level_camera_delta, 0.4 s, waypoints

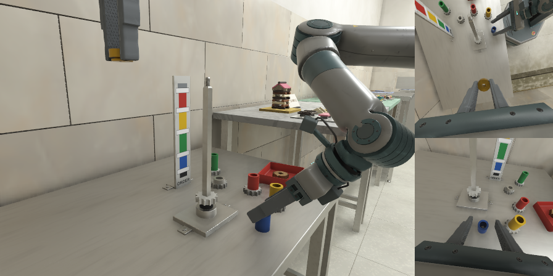R 124 269 488, -53 71 46, 66 0 76, 66. L -124 -36 377, 0 100 0, 73 0 -68, 33. Base. Camera 318, 0 23 97, 100 -1 0

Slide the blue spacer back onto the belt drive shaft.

R500522500500500500500 L500500500501500500468 B500500500
